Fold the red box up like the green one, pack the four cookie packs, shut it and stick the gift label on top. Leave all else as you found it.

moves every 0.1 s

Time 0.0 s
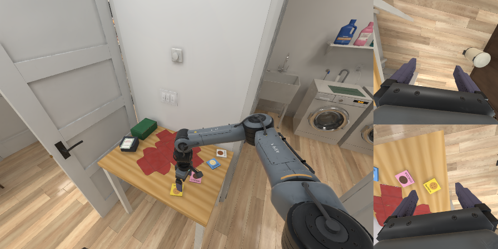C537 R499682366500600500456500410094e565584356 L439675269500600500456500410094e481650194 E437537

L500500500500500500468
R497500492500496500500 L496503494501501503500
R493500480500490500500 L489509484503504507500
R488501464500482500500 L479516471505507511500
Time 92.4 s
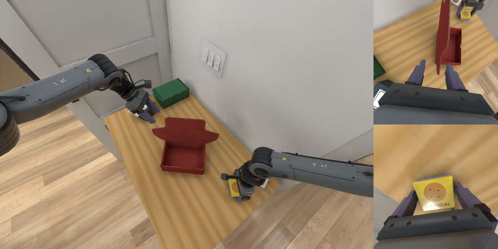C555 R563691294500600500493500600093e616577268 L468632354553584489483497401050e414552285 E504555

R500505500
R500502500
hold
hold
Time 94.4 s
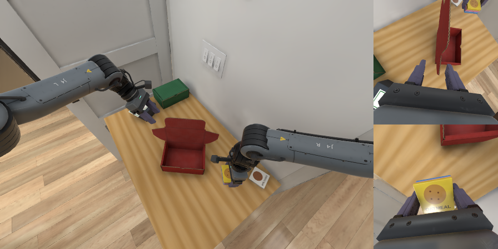C555 R547664303500600500498500600077e609563273 L468632354553584489483497401050e414552285 E504555

R448499528500504500500
R448500528500504500500
R448500529500504500500
R449500529501503500500
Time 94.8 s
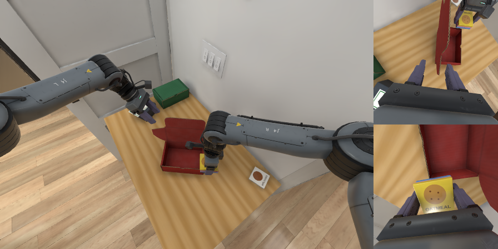C555 R524665316500600499504501600077e585566283 L468632354553584489483497401050e414552285 E504555

R449500529501503500500
R450503528
R455516525501501501500
R464530521
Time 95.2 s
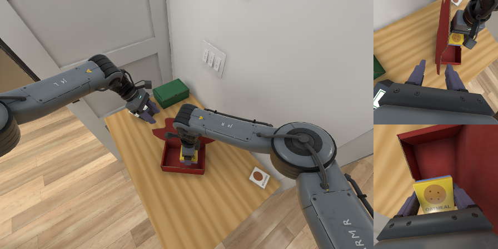C555 R503669327500600499507501600077e560570286 L468632354553584489483497401050e414552285 E504555

R479541512
R492544505
R500538502
R502528501
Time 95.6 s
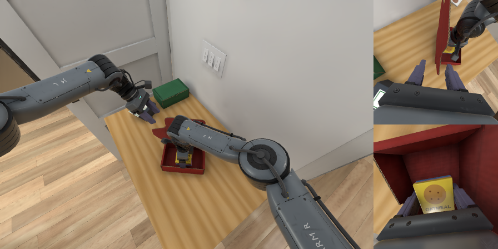C555 R498686329500600500507500600077e547582283 L468632354553584489483497401050e414552286 E504555

R501519501
R501514500500500500511
R501508500
hold
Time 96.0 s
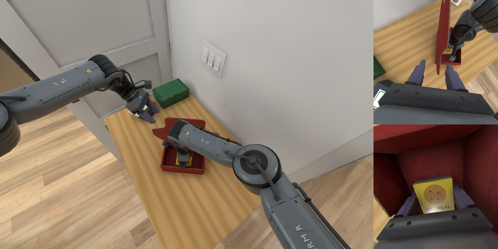C555 R499692329499600500507500600080e544587282 L468632354553584489483497401050e414552286 E504555

R501500501
hold
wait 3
R500499500
R500493500
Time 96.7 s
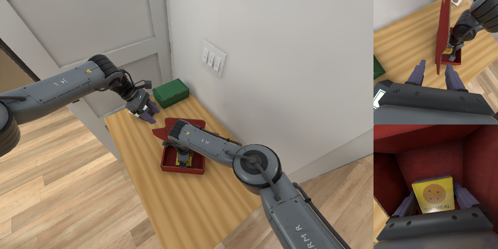C555 R499691329499600500507500600088e545587282 L468632354553584489483497401050e414552285 E504555

R500484500
R500469500500502500500
R503457500500503500500
R518453497500506499500
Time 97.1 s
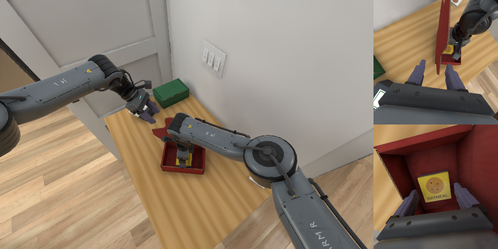C555 R499679329499600500509500600088e550578284 L468632354553584489483497401050e414552285 E504555

R534457492499510499500
R550473488499513500500
R560490486500514500500
R564499485499515500500
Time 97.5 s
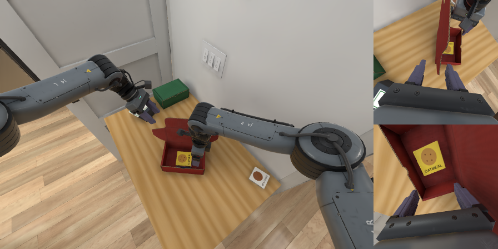C555 R519666325500600501527499596088e575570285 L468632354553584489483497401050e414552285 E504555

R564500485499515500506
R564500485500515500500e558496481 Le500501500
R564501485500515500500e555495477
R564501485499513500500
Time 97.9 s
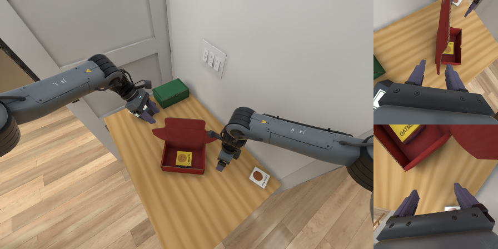C555 R548666318500600501549500587090e601568277 L468632354553584489483497401050e414552285 E504555

R563500486499512500500 L500500500
R563500486500509500500
R562502486500505500500
R560509486
